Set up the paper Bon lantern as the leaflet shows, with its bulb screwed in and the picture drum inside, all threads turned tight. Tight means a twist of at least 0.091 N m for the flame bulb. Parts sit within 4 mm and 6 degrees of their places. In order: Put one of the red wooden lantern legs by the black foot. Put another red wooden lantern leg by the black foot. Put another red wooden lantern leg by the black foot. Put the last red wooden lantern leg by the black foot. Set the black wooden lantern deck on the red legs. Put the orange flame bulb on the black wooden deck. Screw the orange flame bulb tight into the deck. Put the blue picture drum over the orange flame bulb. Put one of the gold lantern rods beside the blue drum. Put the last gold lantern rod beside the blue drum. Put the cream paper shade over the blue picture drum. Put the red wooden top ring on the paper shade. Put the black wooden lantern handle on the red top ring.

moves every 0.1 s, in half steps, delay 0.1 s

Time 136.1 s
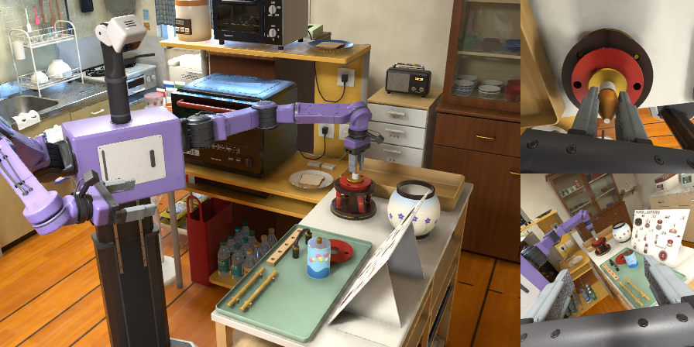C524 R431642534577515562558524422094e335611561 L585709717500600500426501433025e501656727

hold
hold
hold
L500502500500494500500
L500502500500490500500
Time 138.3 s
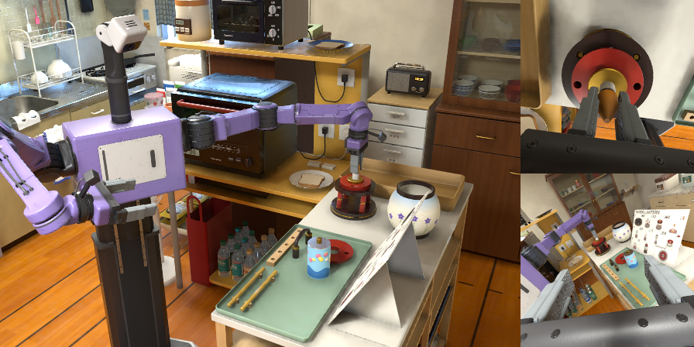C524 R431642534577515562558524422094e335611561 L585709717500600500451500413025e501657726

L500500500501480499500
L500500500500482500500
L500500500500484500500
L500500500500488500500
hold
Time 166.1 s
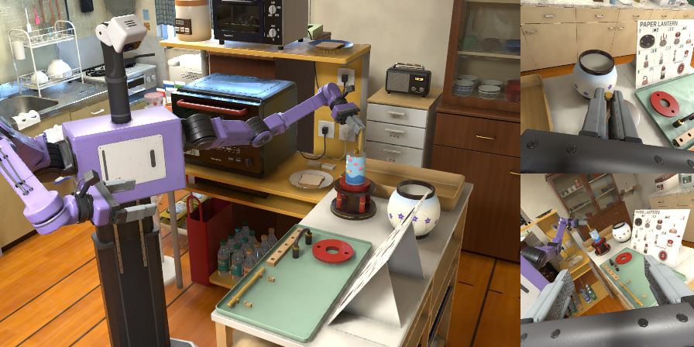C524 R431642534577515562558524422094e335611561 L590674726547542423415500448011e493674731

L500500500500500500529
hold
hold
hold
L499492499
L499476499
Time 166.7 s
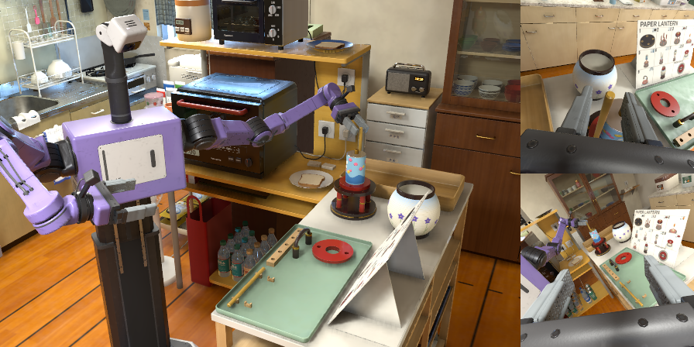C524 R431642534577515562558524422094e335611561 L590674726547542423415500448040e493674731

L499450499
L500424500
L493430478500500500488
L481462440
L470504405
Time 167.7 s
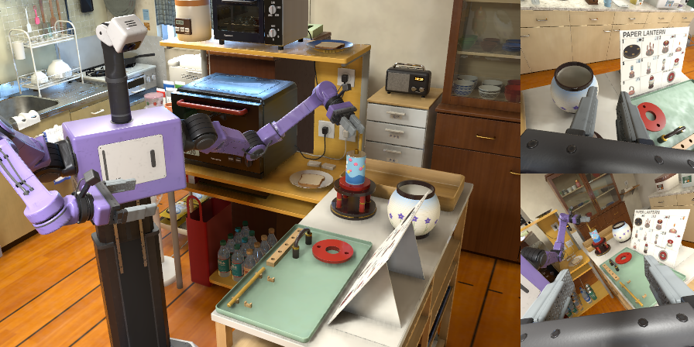C524 R431642534577516562558524422094e335611561 L583667704548543423415500447028e487689729

L452546386507506501500
L446548389510508501500
L440548394516510501500e462522506
L433548396521512500500e464508516
L426550400527514500500
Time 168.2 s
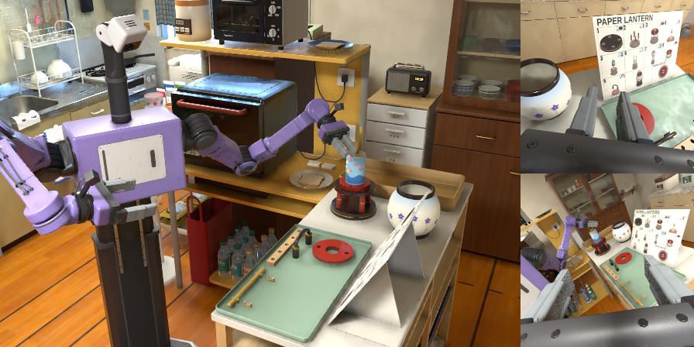C524 R431642534577516562558524422094e335611561 L571678676545548424413504451028e479701725

L422550405531516501500
L419552408534518501500
L418552409536520502500
L418550412536520502500
L419548413536520502500
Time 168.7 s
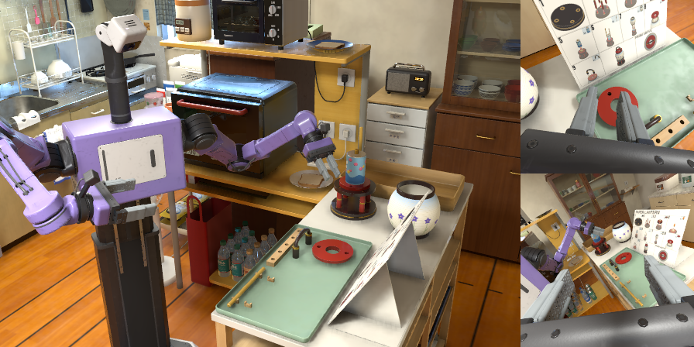C524 R431642534577515562558524422094e335611561 L554689654536565434408514464028e475699729

L419548413537520501500
L418548412537520501500
L416548414537518501500e574448484
L418546415536518502500
L421546415536518502500
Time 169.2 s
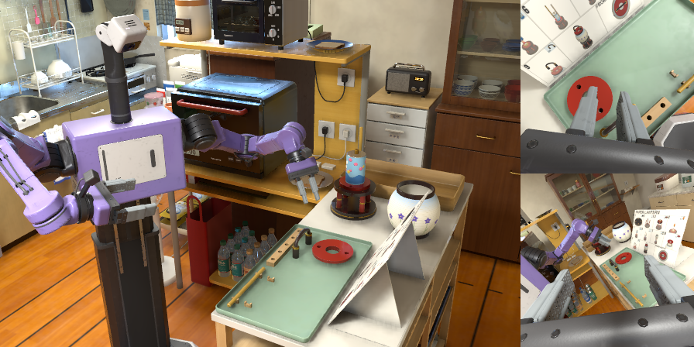C524 R431642534577515562558524422094e335611561 L535701634526583451404521483028e486688730

L419546413536520502500
L421544418535520500500
L425540422533518500500
L431538427533516500500
L431538424533516503500e555316334
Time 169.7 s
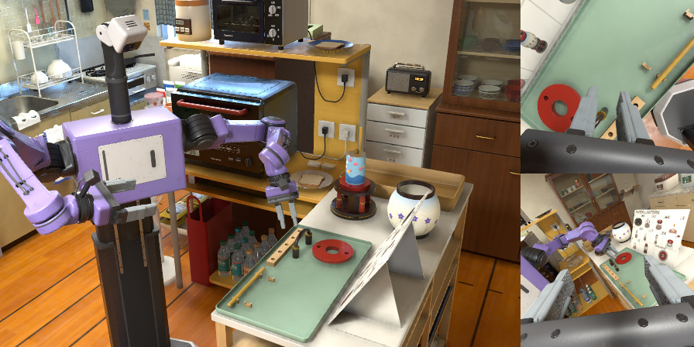C524 R431642534577516562558524422094e335611561 L517711615521594473403522503028e510664713

L427540420534516501500e527350309
L418542412534518504500
L416542411534520504500
L418542409534520504500
L418540409533520503500
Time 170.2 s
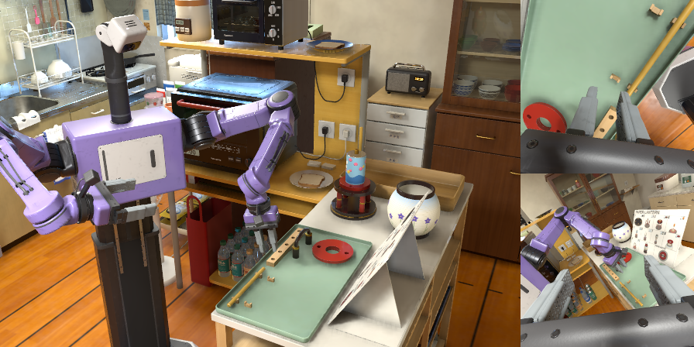C524 R431642534577516562558524422094e335611561 L503720599519598496404519520028e516633671

L418540412533518503500
L419538413533518503500
L422538416533518503500
L428534421530516503500
L437528432526514504500
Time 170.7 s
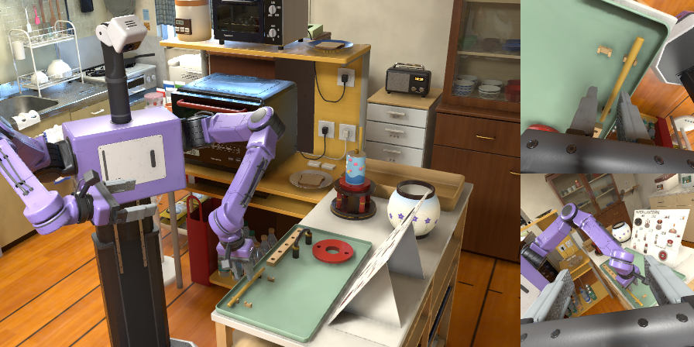C524 R431642534577515562558524422094e335611561 L485730580519596521408510538028e500636632

L449522446519512503500
L465514461513508504500
L476510476507506501500
L489504488504502501500
hold
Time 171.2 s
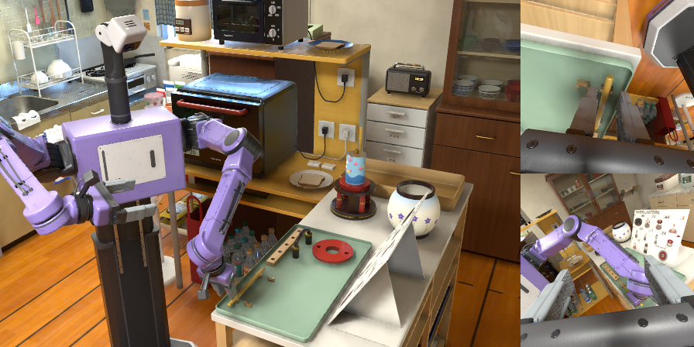C524 R431642534577515562558524422094e335611561 L473736566520591537412501547028e484645616

hold
hold
L503514506
L506528511
L511544518
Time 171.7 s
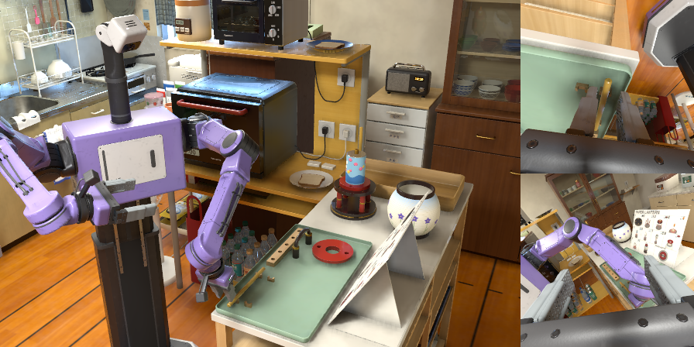C524 R431642534577515562558524422094e335611561 L473737566520591537412500548028e483646616

L512550519497500500500
L509546519
L508534515
L503518508
hold
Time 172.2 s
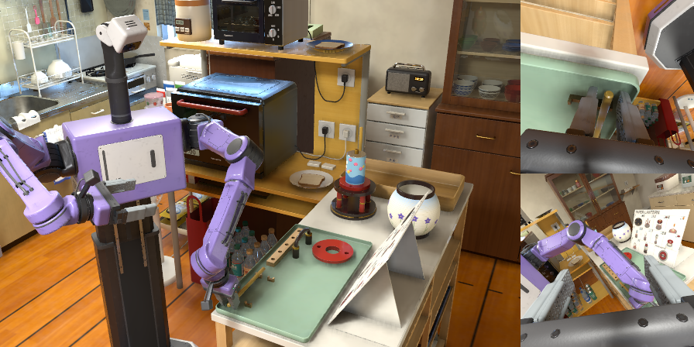C524 R431642534577515562558524422094e335611561 L475747570520591537412500547028e485651617

L500500500
L500500500500502500472
hold
hold
hold
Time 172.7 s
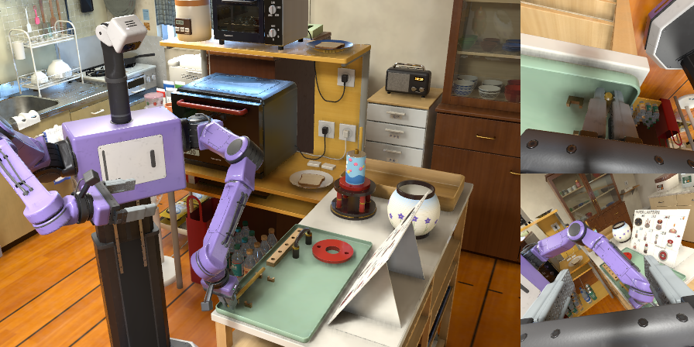C524 R431642534577515562558524422094e335611561 L475747570520591536412500548011e486651617

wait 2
L500484500
L501466501
L508440510497498500500
L515424522493496502500
L530418541486494501500
L545422560479490502500
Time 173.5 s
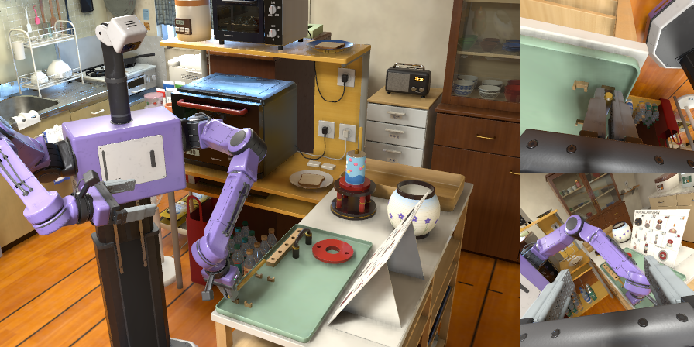C524 R431642534577515562558524422094e335611561 L476738572520592534412501547011e489644620

L558434576473488503500
L562444586472488504500
L564452590469488504500
L564452587469486504500
L564452587469486504500
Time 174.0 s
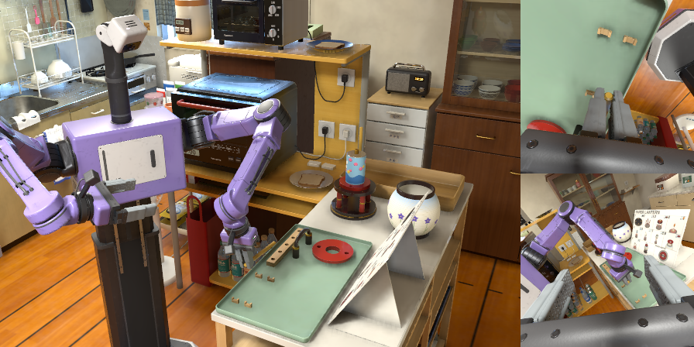C524 R431642534577515562558524422094e335611561 L488723588516597516408509539011e508631648

L565452589470486503500
L564452590470488503500
L565452589470488503500
L559454583470488503500
L555458577472488504500e458688656
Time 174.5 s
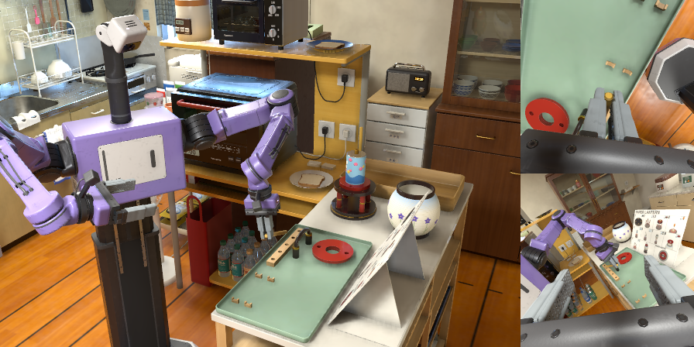C524 R431642534577515562558524422094e335611561 L503712608512599491405514527011e516638692

L553458575473488503500
L564456585473486503500
L567452587472486501500
L568450591470486503500
L570450593470486503500
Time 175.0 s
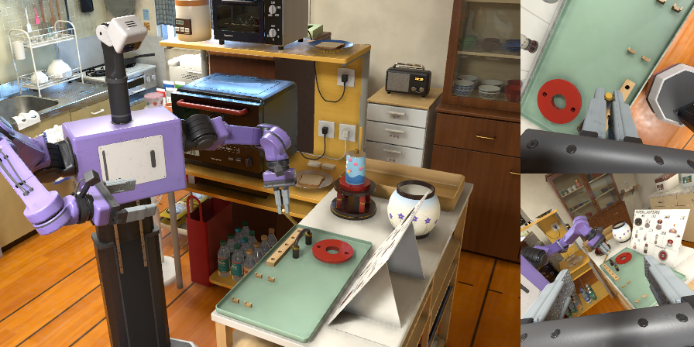C524 R431642534577515562558524422094e335611561 L516701626511594468402516514011e500678722

L570450593470486503500
L570450590470486503500
L568450589470486503500
L568448589469488504500
L570448590469488504500
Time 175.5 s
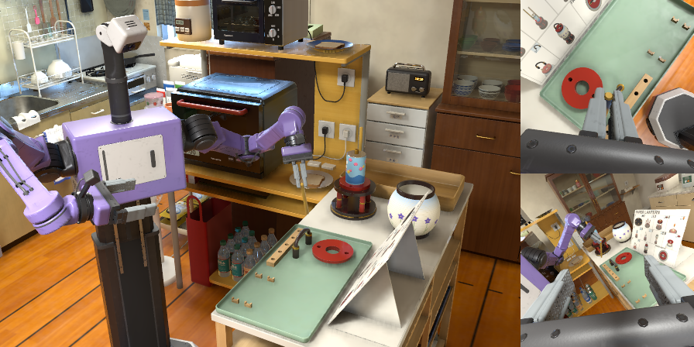C524 R431642534577515562558524422094e335611561 L532689646513584448401516500011e483691730

L568446591469488504500
L570446590468486503500
L570446590468486503500e502506491
L570446590468486503500e512500489
L568446589468488503500
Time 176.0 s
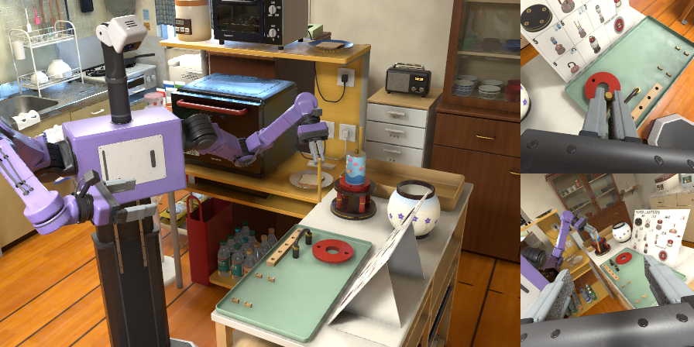C524 R431642534577515562558524422094e335611561 L545678665516571431401511488011e479694730

L567446590468488503500
L571450591470488503500
L574458591472488504500
L577474588476488503500
L578490581480490501500
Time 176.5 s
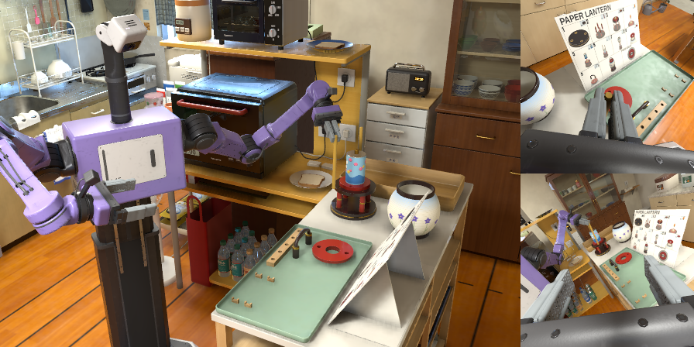C524 R431642534577515562558524422094e335611560 L561666685521552417403504477011e485690729

L570506569489492501500
L559516554494496500500
L544518537
L531514525
L518510513
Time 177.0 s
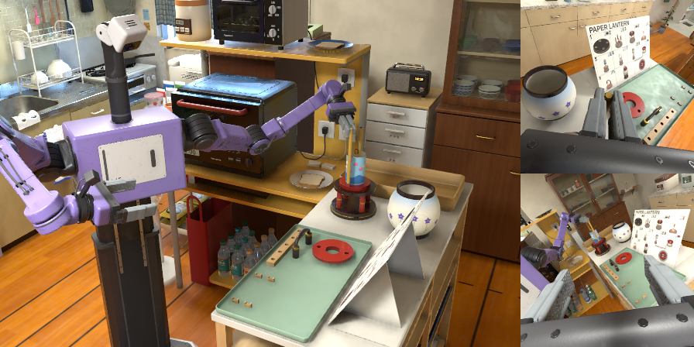C524 R431642534577515562558524422094e335611560 L576666702525542413404499472011e491681729

L507504507500498500500
hold
L500500500
hold
hold
L500502500
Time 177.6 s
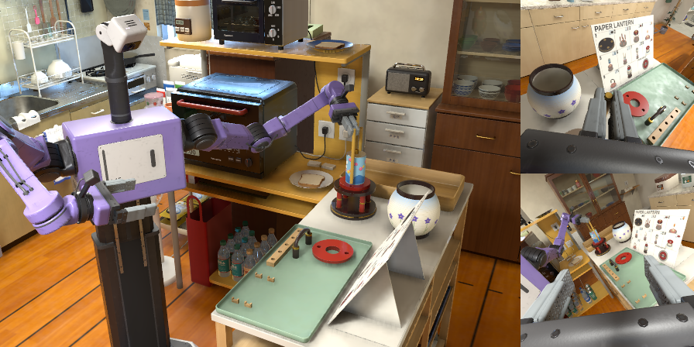C524 R431642534577515562558524422094e335611561 L580667704526542413404500471011e492679729

L500506500
L500510500
L500512500
L500512500
L500512500
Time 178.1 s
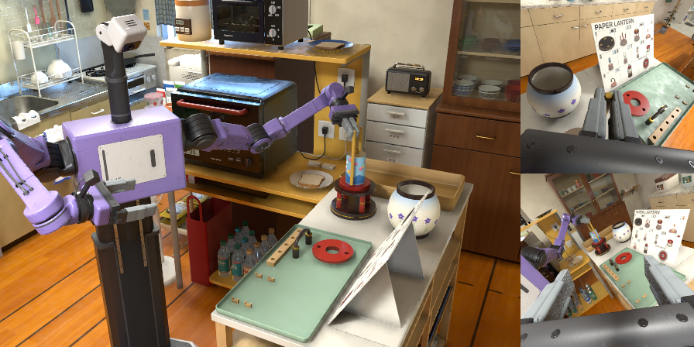C524 R431642534577515562558524422094e335611561 L580669704526542413404500471011e492680729

L500512500
L500512500
L500512500
L500516500500500500500
L500512500
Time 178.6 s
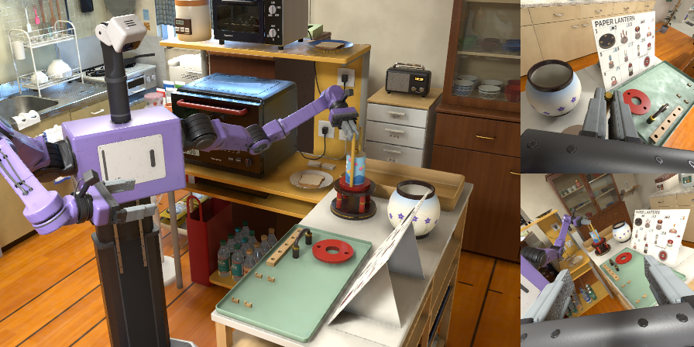C524 R431642534577515562558524422094e335611561 L580672704526542413404500471011e492681729

L500510500
L500506500
hold
hold
hold
L500502500500500500529
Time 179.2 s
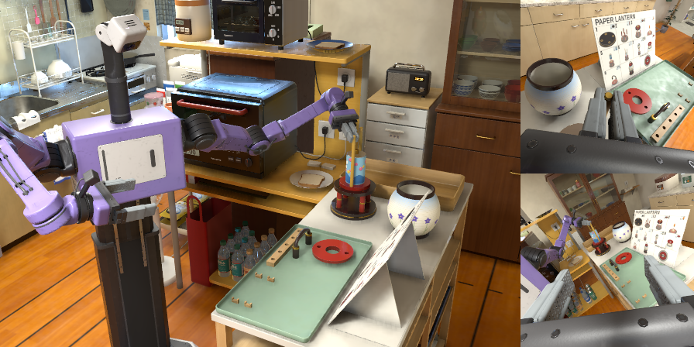C524 R431642534577515562558524422094e335611561 L580674704526542413404500471011e491682729

hold
hold
hold
L500494500
L500480500
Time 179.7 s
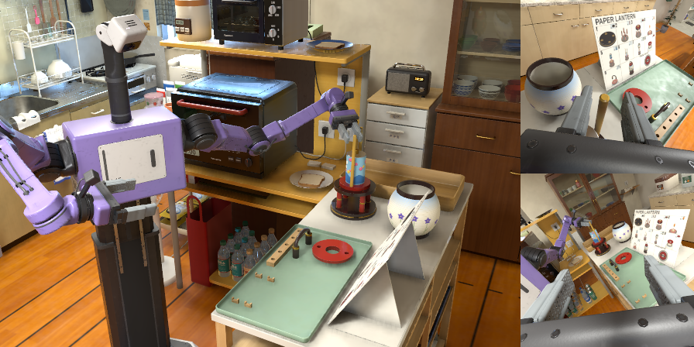C524 R431642534577515562558524422094e335611561 L580674704526542413404500471040e491682729

L500460500
L499434499
L499424486501498501486
L500440452506494503500
L501466415510490507500
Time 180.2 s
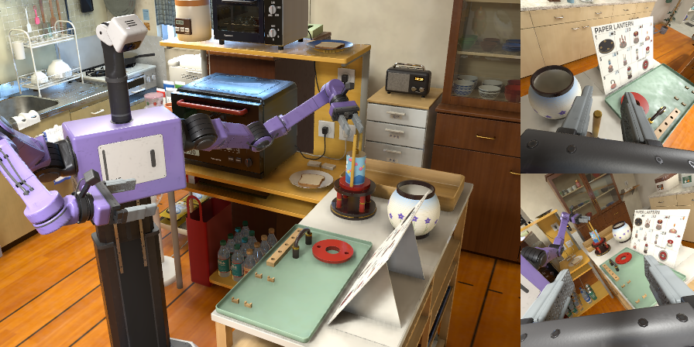C524 R431642534577515562558524422094e335611561 L580664704526542413404500471026e493678729

L503492389513488506500
L504504379513486509500
L504510377513486509500
L502512378513486509500
L501512380515486508500
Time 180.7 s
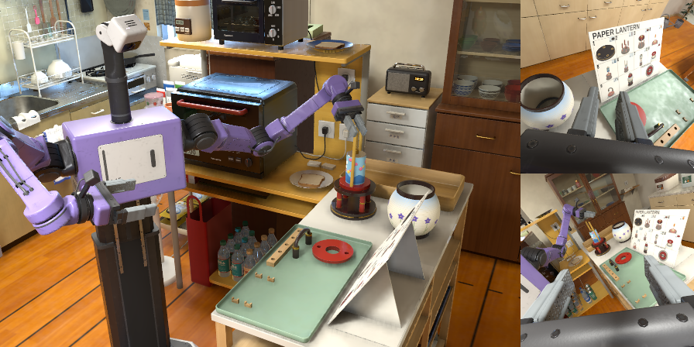C524 R431642534577516562558524422094e335611561 L581661681531552420408497462026e496682725

L501512380515486508500e519486488
L501512377515486508500
L501514377513486509500
L502512378512484508500
L502510378512484508500e537442477
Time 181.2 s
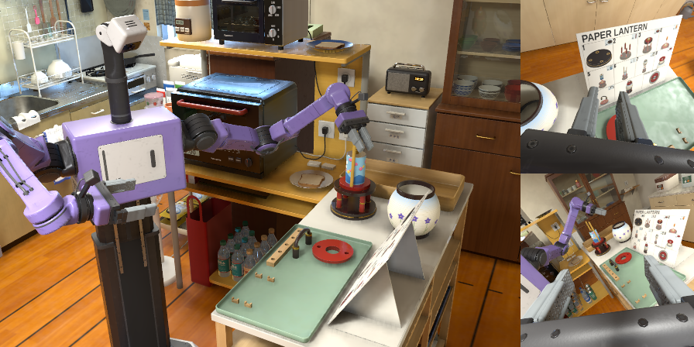C524 R431642534577515562558524422094e335611561 L581664653535563431413496452026e501678721

L502512378515486508500e540424474
L501512380515486508500
L501514380515486508500
L501512380513484509500
L501512380513484509500
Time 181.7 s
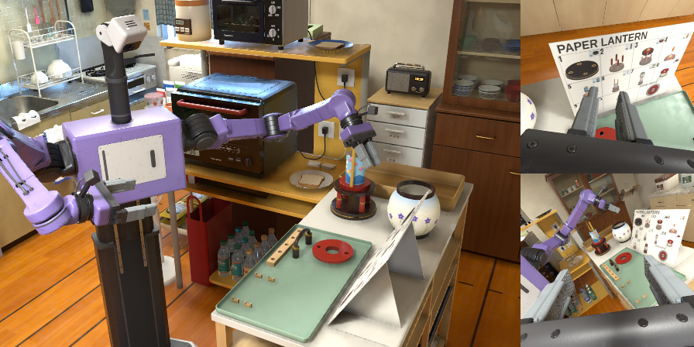C524 R431642534577516562558524422094e335611561 L582666625538572443419496441026e510662713

L503510381515486508500
L503510381515486508500
L503510381515486508500
L501510385512486508500
L500512395510488507500
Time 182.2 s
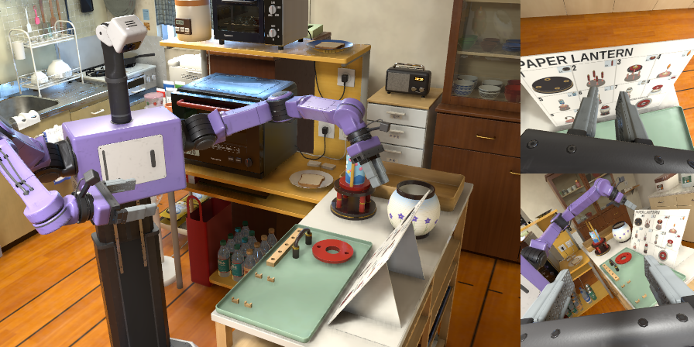C524 R431642534577516562558524422094e335611561 L583669598538581456427498432026e516637691

L500514414509490505500
L501518433507492504500
L501522460
L500522482
L501514496
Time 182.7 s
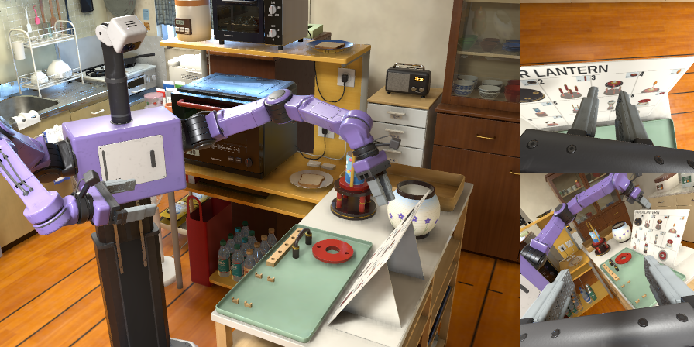C524 R431642534577515562558524422094e335611561 L583673579537586465432500427026e515631668

hold
hold
hold
hold
B502500505
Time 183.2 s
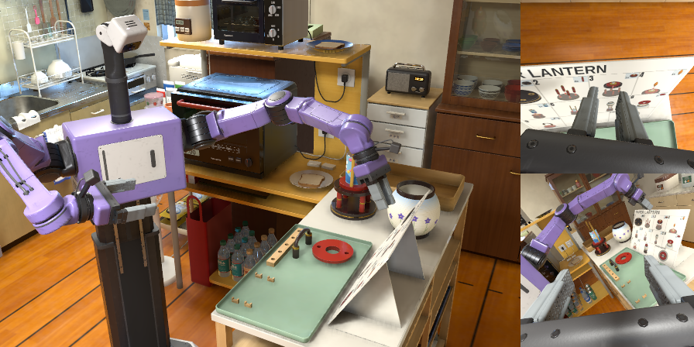C524 R431642534577515562558524422094e335611561 L583674579538586465432500427026e515631667

B507500516
B514500532
R507502498 L504504501500498500500 B520501548
R510502498 L507506501 B525501560
R510502501 L507506504 B529502569
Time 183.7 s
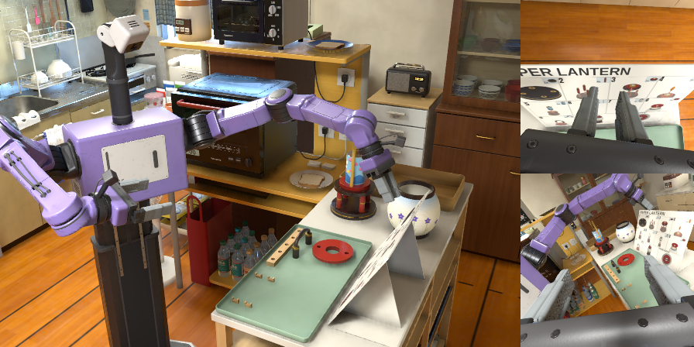C524 R443641534572515568564524427094e346611553 L591674590541586468438500421026e517631673

B532502574
L500500506 B533502577
B532502575
B530502572
B527502564
